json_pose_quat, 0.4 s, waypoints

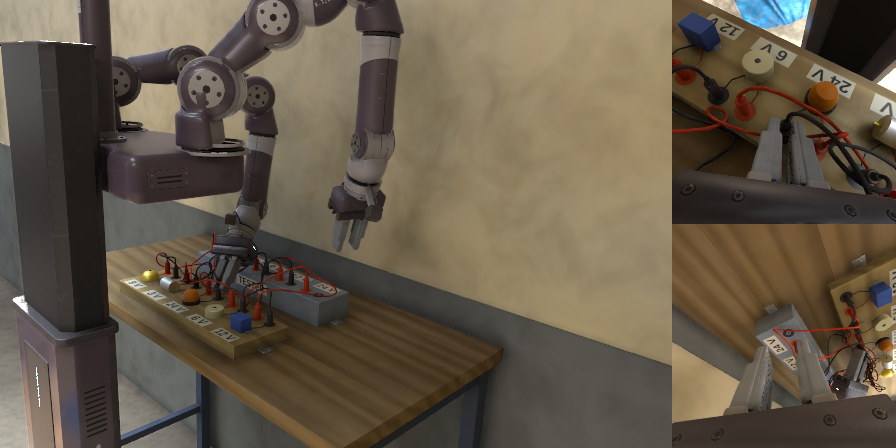R 288 -313 1037, 13 36 -93, -94 33 -1, 27. L 195 -14 877, -64 -32 -69, -39 92 -7, 12. Base. Camera -512 -1049 1348, 70 67 -25, 70 -71 5
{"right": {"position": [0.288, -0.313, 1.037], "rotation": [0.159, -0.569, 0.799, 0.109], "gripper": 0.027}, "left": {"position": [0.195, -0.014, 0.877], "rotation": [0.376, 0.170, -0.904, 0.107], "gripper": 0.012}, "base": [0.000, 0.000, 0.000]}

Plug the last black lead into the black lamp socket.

{"left": {"position": [0.201, -0.012, 0.887], "rotation": [0.368, 0.170, -0.908, 0.108], "gripper": 0.024}}
